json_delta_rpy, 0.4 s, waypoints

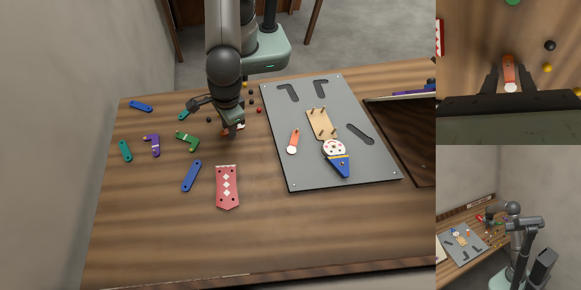R 504 -105 20, 0 0 -100, -94 -34 0, 36. Camera 853 -127 517, -51 -3 -86, 10 99 -9

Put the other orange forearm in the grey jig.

{"arm": {"position": {"x": -0.1, "y": -0.2, "z": -2.8}, "grip": 0.00}}
